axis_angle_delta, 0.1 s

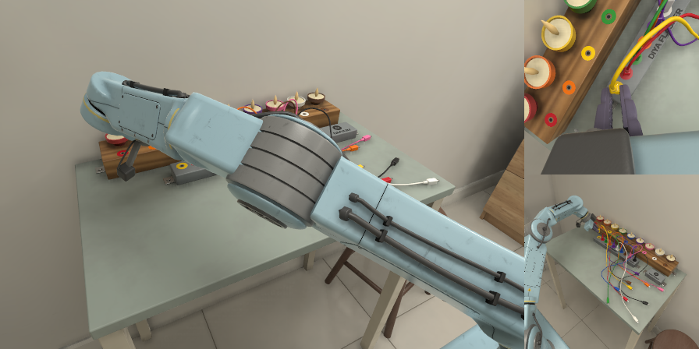R 700 309 876, 42 -49 -76, -76 -65 0, 11. Base. Camera 91 419 1244, 71 -38 -60, -45 -89 2

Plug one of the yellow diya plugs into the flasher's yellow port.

position: 0.1 -0.1 -0.8; rotation: 0.72 0.65 0.22 0.2; gripper: 0.0
base: 0.0 0.0 0.0
